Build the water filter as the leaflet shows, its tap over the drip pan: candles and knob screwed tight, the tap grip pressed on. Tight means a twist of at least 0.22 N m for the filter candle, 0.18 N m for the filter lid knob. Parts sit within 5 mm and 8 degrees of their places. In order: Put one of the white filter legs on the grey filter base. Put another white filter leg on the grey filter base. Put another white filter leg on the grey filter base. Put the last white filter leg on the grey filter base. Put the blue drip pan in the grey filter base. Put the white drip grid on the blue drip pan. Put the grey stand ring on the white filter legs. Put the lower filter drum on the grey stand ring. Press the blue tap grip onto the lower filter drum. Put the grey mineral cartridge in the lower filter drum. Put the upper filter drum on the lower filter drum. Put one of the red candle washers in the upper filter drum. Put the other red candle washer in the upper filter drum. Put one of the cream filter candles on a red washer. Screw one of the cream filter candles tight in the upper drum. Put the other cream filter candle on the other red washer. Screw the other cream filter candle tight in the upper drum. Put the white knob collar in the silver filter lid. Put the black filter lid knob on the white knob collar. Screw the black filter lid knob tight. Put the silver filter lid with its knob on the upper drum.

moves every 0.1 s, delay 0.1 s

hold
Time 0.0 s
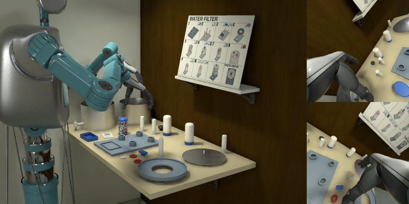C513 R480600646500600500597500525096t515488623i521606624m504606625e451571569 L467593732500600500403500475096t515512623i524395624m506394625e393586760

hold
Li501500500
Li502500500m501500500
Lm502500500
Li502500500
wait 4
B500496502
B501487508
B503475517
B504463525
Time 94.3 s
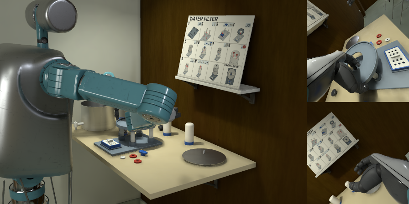C513 R511593599504513599600504496036t515521624i523572625m506572625e501560491 L461629688498600502412498547058t515489625i524416626m507415626e373587686

L500488500t500506500
L500476500
L500473500
L500477500500499500500
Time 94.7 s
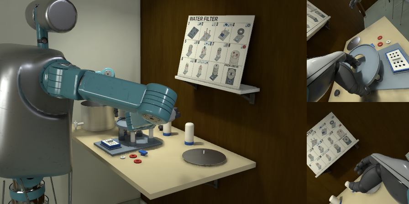C513 R511593599504513599600504496036t515521624i523572625m506572625e501560491 L461622688498600502412498547072t515497625i524410626m507409626e374585687

L500487500
hold
hold
hold
R500498500 L500498500
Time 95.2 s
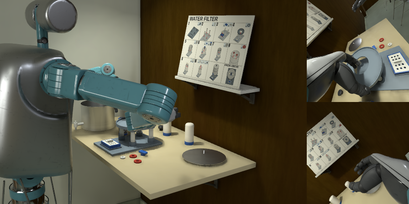C513 R511593599504513599600504496036t515521624i523572625m506572625e501560491 L461617688498600502411498546072t515497625i524410626m507409626e374583688

R500493500e497497497 L500493500e500494499
R500486500e494494495 L500486500e500488497
R499480499e492490494 L499479500e501483495
R499476499e492487493 L499476499e502481494
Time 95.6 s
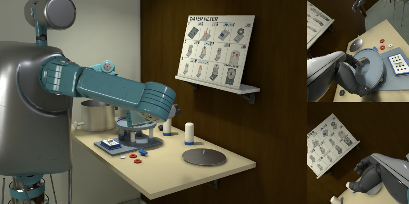C513 R511589599504513599600504496036t515521624i523572625m506572625e500559490 L461613688498600502411498546072t515497625i524410626m507409626e374580688

R500473499e492484494 L500474500e502480495
R500477500e494484496 L500478500e502481495
R500480500e494484498 L500480500e501481495
R500481500e495484498 L500480500e501480495
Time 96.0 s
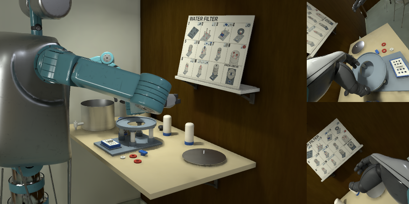C513 R511578599504513599600504496036t515521624i523572625m506572625e497552487 L461603688498600502411498546072t515497625i524410626m507409626e375572686

R500479500e495483498 L500479500e501480495
R500481500e495484499 L500481500e501481495
R501481500e495483499 L501481500e501481495
R500481500e495483499 L501481500e501480495
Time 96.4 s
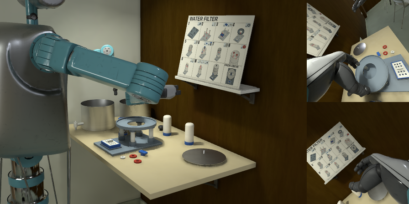C513 R511570599504513599600504496036t515521624i523572625m506572625e495545486 L461594688498600502411498546072t515497625i524410626m507409626e376563683

R500479500e495482498 L500479500e501479495
R500478500e495482498 L500478500e501479495
R500478500e495483498 L500479500e502479496
R500480500e495484499 L500481500e502480496
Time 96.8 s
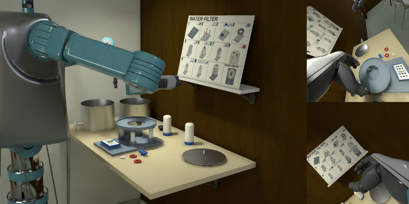C513 R511561599504513599600504496036t515521624i523572625m506572625e493537485 L461585688498600502411498546072t515497625i524410626m507409626e376554681

R500484500e495485499 L500483500e502482495
R501487500e495487500 L500487500e502484494
Re496495500 Le501491495
hold
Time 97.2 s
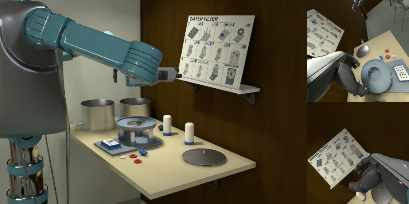C513 R511554599504513599600504496036t515521624i523572625m506572625e491531485 L461578688498600502411498546072t515497625i524410626m507409626e377546679

hold
hold
R500498500
hold
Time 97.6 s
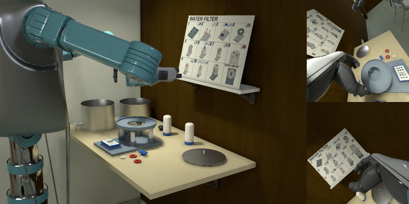C513 R511555599504513599600504496036t515521624i523572625m506572625e490531485 L461579688498600502411498546072t515497625i524410626m507409626e377546679

B505501500
B518501499
B531501499
B537501499
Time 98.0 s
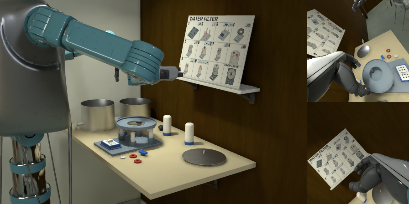C513 R514554602504513599600504496036t515521624i523572625m506572625e492531487 L465578691499600502411498546072t515497625i524410626m507409626e380546681

B531501499
B515501499
hold
hold
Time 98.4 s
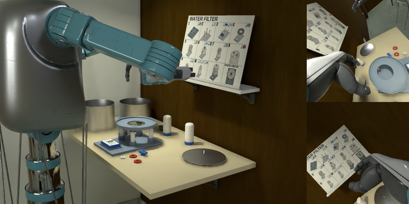C513 R525555608504514599600505495036t515521624i523572625m506572625e503531494 L475579698498600502412497547072t515497625i524410626m507409626e391546688

hold
hold
hold
hold
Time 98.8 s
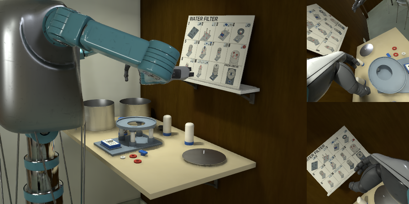C513 R524554608504513599600504495036t515521624i523572625m506572625e502531493 L474579697498600502412498547072t515497625i524410626m507409626e390546687

L488504505500497499500t500498500i500502500m500502500
L476510512500493498500t500493500i500507500m500508500
L465515518500490497500t500489500i500511500m500512500
L459518520499489496500t500489500i500511500m500512500
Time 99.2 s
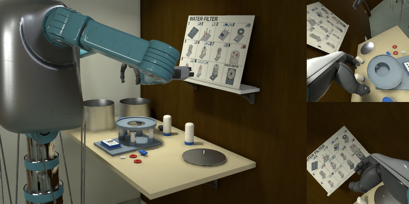C513 R524554608504513599600504495036t515521624i523572625m506572625e502531493 L467581700500600502409499541064t515493625i524414626m507414626e384547688

L457519521499488496500t500490500i500510500m500505500
L457519522499488496500t500497500i500505500m500506500
L457520522499488497500t500498500i500503500
L457520522500487497500t500501500m500502500
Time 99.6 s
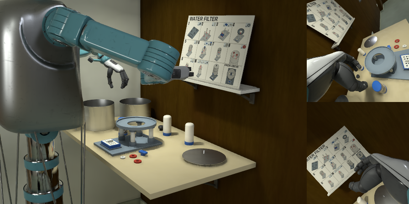C513 R524554608504513599600504495036t515521624i523572625m506572625e502531493 L449590709506600501403505524044t515483625i524425626m507424626e362549688

L457520522500487496500t500494499i500504499m500503499
L457520522500488496500t500499500i500501500m500501500
L457520521499488497500t500498500m500500499
L457520521499487497500m500499500
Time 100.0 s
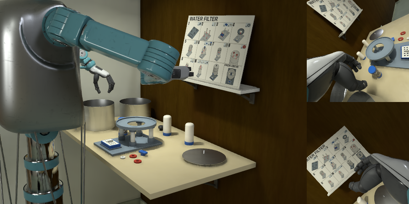C513 R524554608504513599600504495036t515521624i523572625m506572625e502531493 L431598718511599502401511505039t515481624i524427625m507427625e344546684

L456520522500487497500
L456520522500488497500
L458520521500488497500
L460519520500488497500
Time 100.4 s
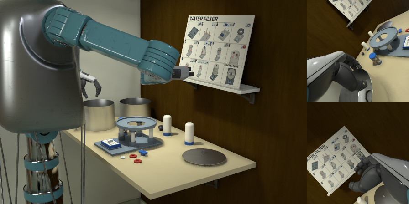C513 R524554608504513599600504495036t515521624i523572625m506572625e502531493 L413606728516599504402516487040t515481625i524426626m507426625e332546678

L465516517500490497500
L471514514500492498500
L479510510500494499500
L486507507500495499500
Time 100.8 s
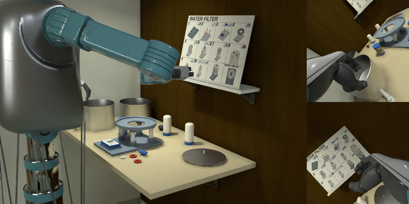C513 R524554608504513599600504495036t515521624i523572625m506572625e502531493 L399613735519598506406520473040t515481625i524426626m507426625e328551672

L493503504
hold
hold
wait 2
L500507499500504500500
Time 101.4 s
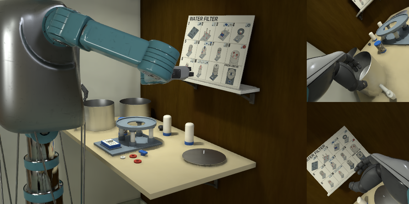C513 R524554608504513599600504495036t515521624i523572625m506572625e502531493 L396614736520598507407521470040t515481625i524426626m507426625e328552670

L500514499499507501500
L500517499499508501500
L500517499500508500500
L500519499500506500500
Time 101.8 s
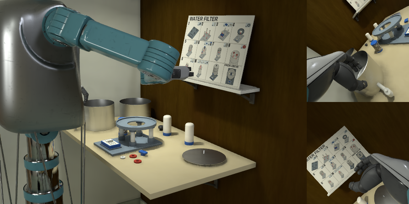C513 R524554608504513599600504495036t515521624i523572625m506572625e502531493 L396619736520598504405520478040t515481625i524426626m507426625e332554671

L500521500500503500500
L500522500
L500521499
L500517500
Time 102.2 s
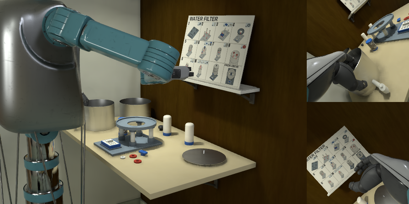C513 R524554608504513599600504495036t515521624i523572625m506572625e502531493 L396627735520598503404521483040t515481625i524425626m507426625e339559672

L499513500
L499508500i500501499
hold
L499501499
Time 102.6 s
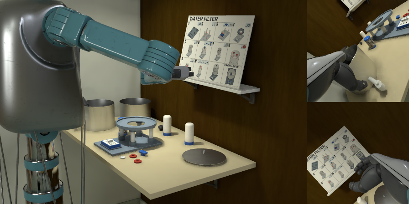C513 R524554608504513599600504495036t515521624i523572625m506572625e502531493 L396633736520598503404521483040t515481625i524425625m507426625e343561672

hold
Lt501492500i497500501m497507500
Lt502480499m497510501
Lt504469492m498510501
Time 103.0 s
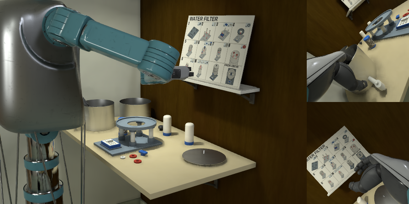C513 R524554608504513599600504495036t515521624i523572625m506572625e502531493 L396633735520598503404520483038t516479625i523425625m506427625e343561672

Lt505465485m500511500
Lt506467481i500511501m500513498
Lt506473480i501511500m500514497
Lt505477479m501515495
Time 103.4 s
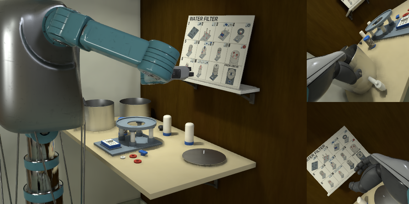C513 R524554608504513599600504495036t515521624i523572625m506572625e502531493 L396633735520598503404520483000t521443613i521426626m504438627e343561672

Lt503476476i500507499m501515493
Lt502477477
Lt502478478m501515493
Lt502479479
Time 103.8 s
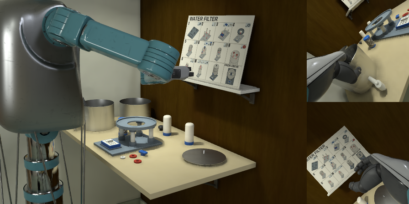C513 R524554608504513599600504495036t515521624i523572625m506572625e502531493 L396633735519598503403520483000t523441612i521428627m503439627e343561672

hold
hold
L501486498
L503472496
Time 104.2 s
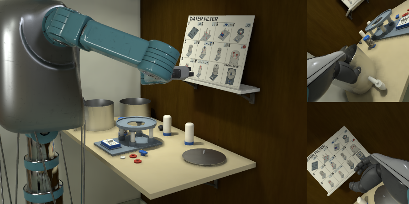C513 R524554608504513599600504495036t515521624i523572625m506572625e502531493 L396633735519598503403519483000t523441612i521428627m504440627e343561672

L507460492e470482497
L512456484e468479497
L517458474501501498500e470479495
L521461468e474480494
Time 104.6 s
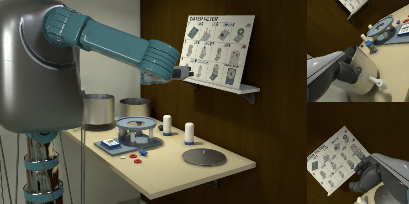C513 R524554608504513599600504495036t515521624i523572625m506572625e502531493 L398620731518598503403518483000t525441612i521429626m504441627e331554671

L524463464e478480496
L525464463501501497500e483480499
L527468462
L529471462501501498500
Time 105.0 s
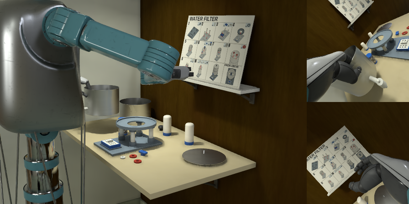C513 R524554608504513599600504495036t515521624i523572625m506572625e502531493 L408605717518598503403518484000t525441612i521429626m504442627e322544671

L532477461
L535484461500501498500
L537491461500501497500e514518502
L538496462e520530498
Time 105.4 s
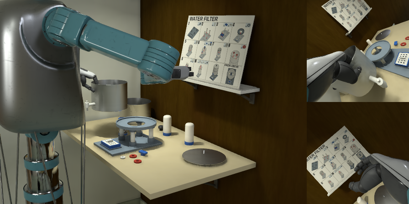C513 R524554608504513599600504495036t515521624i523572625m506572625e502531493 L421596701518598503403518485000t525441612i521429626m504442627e322540674

L539499461501501498500e525537494
L538501461501501498500
L537503461
L534505462
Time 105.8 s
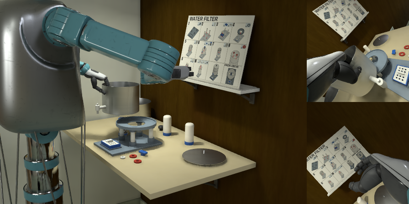C513 R524554608504513599600504495036t515521624i523572625m506572625e502531493 L437596684518598502403518486000t525441611i521429626m504442627e333554672

L530504466501501497500
L524504471
L517503479501501498500
L510502486
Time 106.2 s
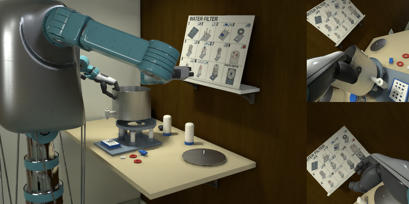C513 R524554608504513599600504495036t515521624i523572625m506572625e502531493 L450599670519598502403519487000t525441612i521429626m504442627e346568666

L505499493
hold
L500498500501500497500
L500498500
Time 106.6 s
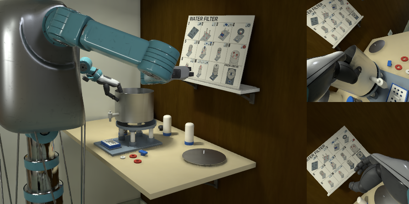C513 R524554608504513599600504495036t515521624i523572625m506572625e502531493 L453600666519598502403519487000t525441612i521429626m504442627e350571664

hold
L500498500502500498500
hold
hold
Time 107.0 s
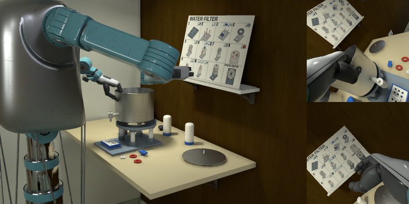C513 R524554608504513599600504495036t515521624i523572625m506572625e502531493 L453600666520598503403520487000t525441612i521429626m504442627e349571664

L502498501501503500500
L504498503500505502500
L504499505500506503500
L504500504500505502500
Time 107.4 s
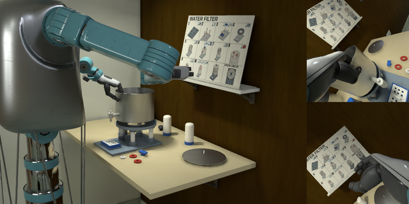C513 R524554608504513599600504495036t515521624i523572625m506572625e502531493 L454600667518598502402518491000t525441612i521429626m504442627e351570666

L502502502501503501500
L501504501501501499500
L502504501
L503503501501500497500
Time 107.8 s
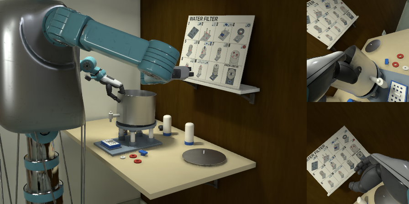C513 R524554608504513599600504495036t515521624i523572625m506572625e502531493 L455602668514599500401514496000t525441612i521429626m504442627e353568669

L500505500502500495500
L497507498503500494500
L495507497503500494500
L496506497503500495500
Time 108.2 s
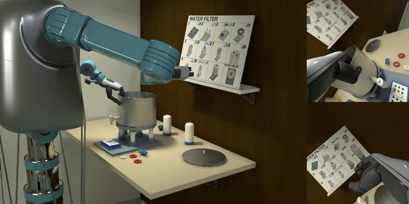C513 R524554608504513599600504495036t515521624i523572625m506572625e502531493 L455605668517598502402517496000t525441612i521429626m504442627e352569667

L497504498
hold
hold
hold
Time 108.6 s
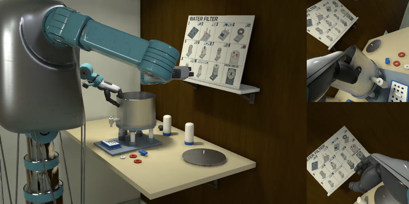C513 R524554608504513599600504495036t515521624i523572625m506572625e502531493 L454607667521598504402521496000t525441611i521429626m504442627e349570665

L500501500500500500500t500488491i500503500m500506497
Lt500501500i499500500m500501500
Li500499500m500499500
Lt499502500i500498500m500498500
Lt499502500i500498500m500498500
